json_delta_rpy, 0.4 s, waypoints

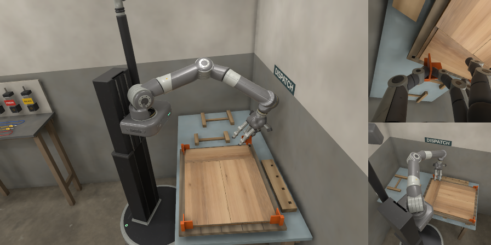R 617 228 176, -32 6 -95, -63 -76 16, 0, tips 0 -12 175, 30 94 177, 0 10 177, -30 95 175. Base. Camera 711 -969 1041, -33 78 -53, 94 34 -9

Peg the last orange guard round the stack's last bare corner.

{"arm": {"position": {"x": 8.5, "y": 36.8, "z": -11.0}, "rotation": {"roll": 3.5, "pitch": 3.9, "yaw": -26.5}, "thumb": {"thumb_x": 0.0, "thumb_y": 25.7, "thumb_z": -14.2}, "index": {"index_x": 0.0, "index_y": -0.1, "index_z": 0.1}, "middle": {"middle_x": 0.0, "middle_y": -39.4, "middle_z": -25.5}, "ring": {"ring_x": 0.0, "ring_y": -0.3, "ring_z": 0.1}}, "base": {"forward": 0.1, "left": 0.0, "turn_left": 0.0}}
